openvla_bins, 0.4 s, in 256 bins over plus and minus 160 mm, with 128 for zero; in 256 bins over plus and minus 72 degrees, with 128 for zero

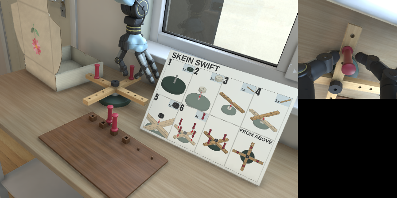R -76 -113 1110, -8 87 48, 93 25 -28, 30, tips 0 -27 175, 30 109 169, 0 26 177, -30 109 170. Camera 560, 11 -86 -50

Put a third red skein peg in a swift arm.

114 114 76 128 128 128 57 128 129 129 128 134 123 128 127 129 128 134 122
